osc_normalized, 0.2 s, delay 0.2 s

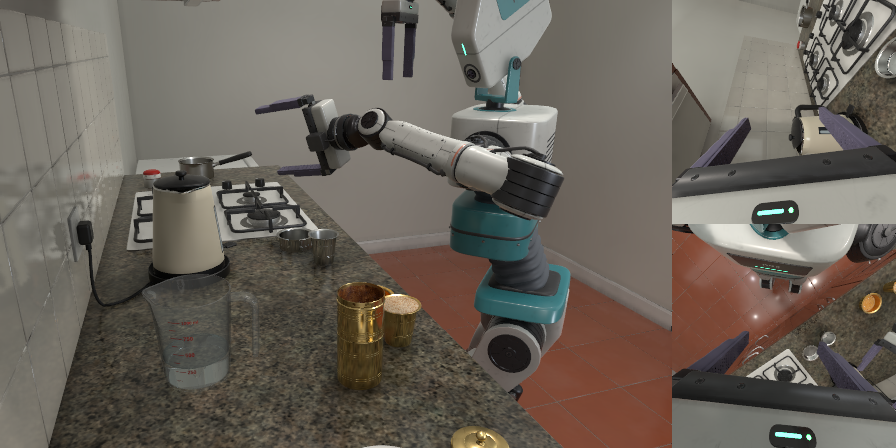R 300 55 431, 0 0 -100, 0 100 0, 128. L 447 395 303, 98 -12 -18, -20 -24 -95, 128. Camera -182 1325 492, 43 -84 -32, -89 -46 0

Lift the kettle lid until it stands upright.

[0.000, 0.000, 0.000, 0.000, 0.000, 0.000, -1.00, 0.150, 0.090, -0.061, -0.361, -0.012, 0.089, -1.00]
